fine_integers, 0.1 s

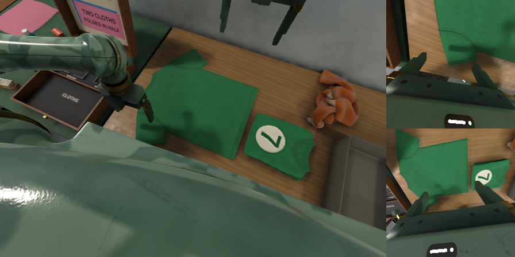R 475 14 311, 0 0 -100, 0 -100 0, 110. L 275 279 102, -13 -3 -99, 1 -100 2, 110. Base. Head 20 69. Camera 124 19 555, 34 12 -93, 34 -94 0
47461,1382,31088,31383,2,-42,11000,27473,27891,10176,31090,200,-2054,11000,0,0,0,3514,11988

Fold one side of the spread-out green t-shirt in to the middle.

47444,1398,31090,31388,1,-43,11000,27846,25855,9608,31383,-561,-1429,11000,0,0,-1,3510,11985
